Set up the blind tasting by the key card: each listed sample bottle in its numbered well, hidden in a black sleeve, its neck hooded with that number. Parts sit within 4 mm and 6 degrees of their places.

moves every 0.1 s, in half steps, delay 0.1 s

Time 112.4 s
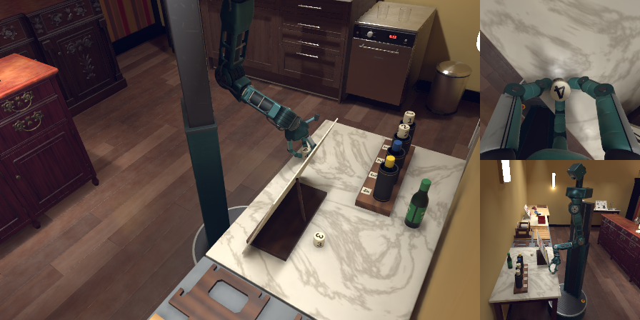C540 R550731534533594501480508402031t500476653i521512653m480512654e482654557

Rt500508496i490494494m511494494
Rt500509496i489493495m512493494
Rt500506497i493496497m508495496
hold
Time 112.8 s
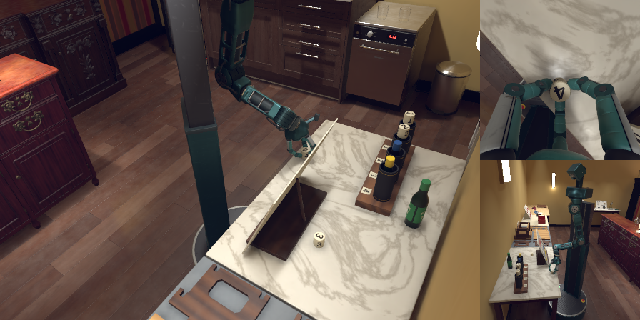C540 R550731534533595501480508402029t500477652i520511652m480511652e482654557

hold
R500486500t500506498
R502472499
R515458493500504500500
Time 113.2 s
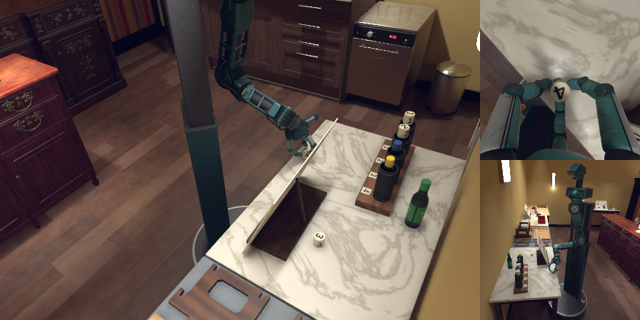C540 R551729534533594501480508402030t500477652i520512652m480511652e482654557

R529448485499508498500
R544436474499510498500
R555428469500514500500
R564422464500516500500
